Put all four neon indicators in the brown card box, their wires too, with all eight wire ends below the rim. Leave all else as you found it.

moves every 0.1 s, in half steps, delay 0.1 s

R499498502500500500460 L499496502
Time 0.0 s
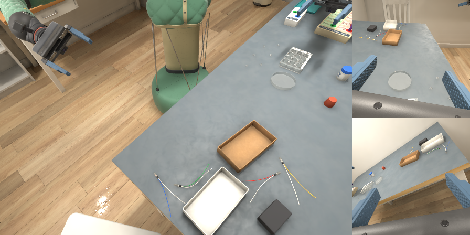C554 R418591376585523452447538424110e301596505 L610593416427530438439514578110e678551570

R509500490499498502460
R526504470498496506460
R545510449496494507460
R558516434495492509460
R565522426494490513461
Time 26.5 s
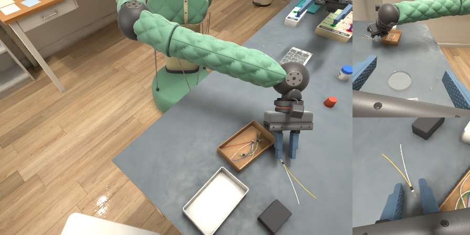C554 R567636308499571429400500502026e458583411 L610593415427530438439514578110e678550570

R498512499
R497504503
R497500503
hold
R498496501500500500480
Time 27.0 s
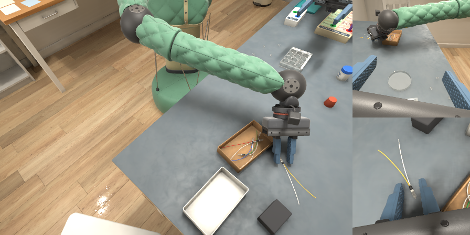C554 R568640307499570429400500502026e459585411 L610593416427530438439514578110e678550570

hold
hold
hold
hold
hold
R499472502
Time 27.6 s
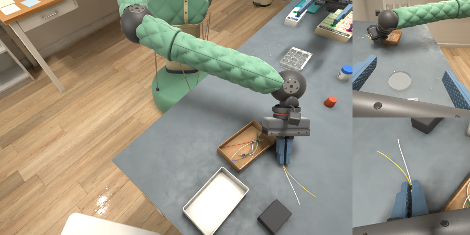C554 R567640307499570429400500502005e459585411 L610593416427530438439514578110e678550570

R499444504
R494422506498506499500
R491410510496514501500
R485416521495522503500
R476432530493528504500
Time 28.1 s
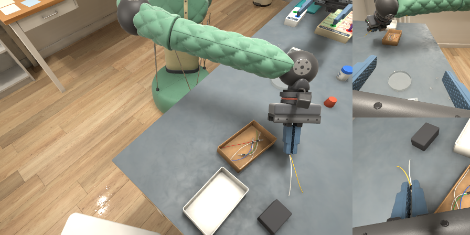C554 R566623309494569428400500509005e459578411 L610593416427530438439514578110e678550570

R465446539491532503500
R459456550491534503500
R456468555491534503500
R453478559491534503500e505480504
R452486561491534503500e503488503
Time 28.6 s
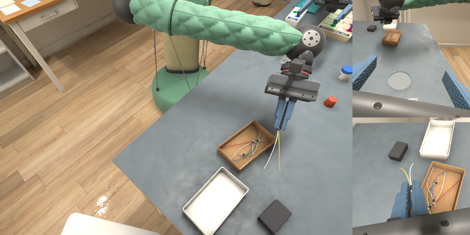C554 R557612321470562427407499537005e457568411 L610593416427530438439514578110e678550570

R455492559493532504500
R461500551494526505500
R469502539495520503500
R483500522498512501500
hold
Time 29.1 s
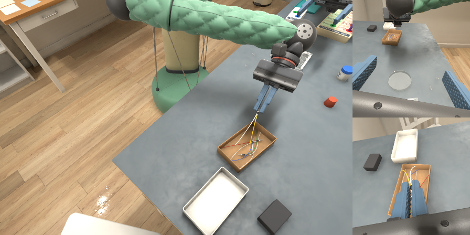C554 R547611333452556433418500558005e454565411 L610593416427530438439514578110e678550570

hold
hold
hold
hold
hold
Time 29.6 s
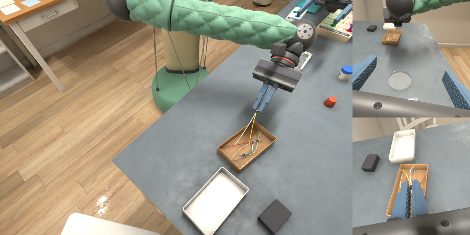C554 R547611334452556433419500559005e454565411 L610593416427530438439514578110e678550570

R497502503501500498500
R498524501506500494500
R500548500514500490500
R504562495522500484500
R507566490527500481500
R509562484524500482500
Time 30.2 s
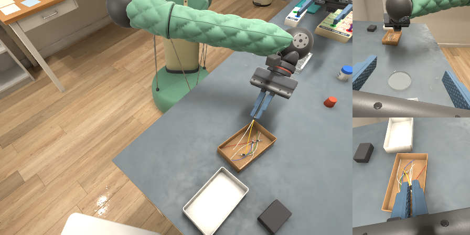C554 R548621333456566439419500559005e453572410 L610593416427530438439514578110e678550570

R514558483522500484500
R512548487514500490500
R506540494506500494500
R501528498
R496520501500498500510
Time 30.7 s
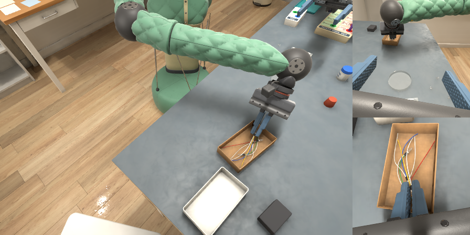C554 R551636329464580452419500559005e456583410 L610593415427530438439514578110e678550570

R498508501500498500508
hold
hold
hold
hold
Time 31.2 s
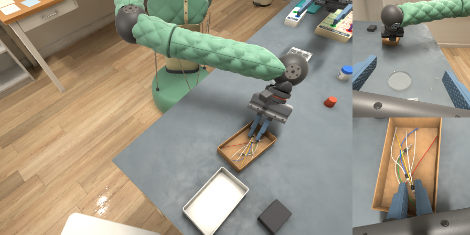C554 R551639329465580452419500558013e455585410 L610593416427530438439514578110e678550570

R497496503
R497486503
R498466501
R496440505498500501500
R491420514490500505500
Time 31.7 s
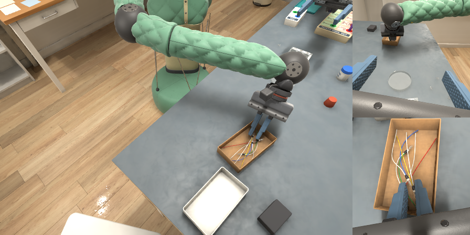C554 R551636329465580452419500558013e455583410 L610593415427530438439514578110e678550570

R485410527484502510540
R481412542481502513540
R479424556481500515540
R477436568481500515540e492428506
R480450571483500514540e502406513
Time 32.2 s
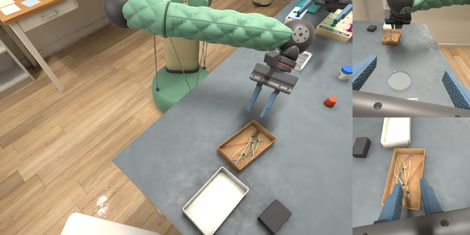C554 R547615337458569441419501559040e450569410 L610593416427530438439514578110e678550570

R487468563486500510540e514416517
R492484548491502508531e521444515
R497494524e520478508
Re516500503
R498500501
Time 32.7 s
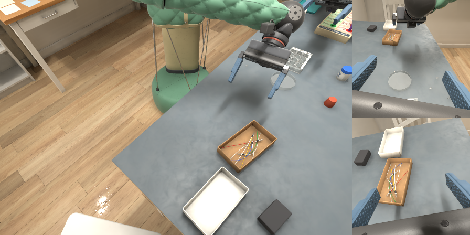C554 R544608351452558434419500559110e449549413 L610593416427530438439514578110e678550570

hold
hold
hold
R501496504
hold
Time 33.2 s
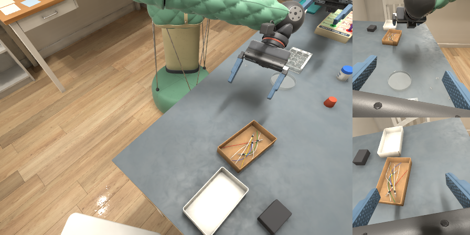C554 R544608351452559435419500559110e449549413 L610593416427530438439514578110e678550570

hold
hold
hold
hold
hold
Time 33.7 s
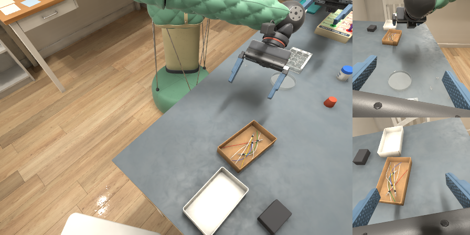C554 R545608351452559435419500559110e449549413 L610593416427530438439514578110e678550570

hold
hold
hold
hold
hold
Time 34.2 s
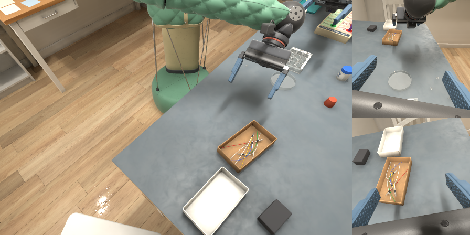C554 R545608351452559435419500559110e449549413 L610593416427530438439514578110e678550570

done
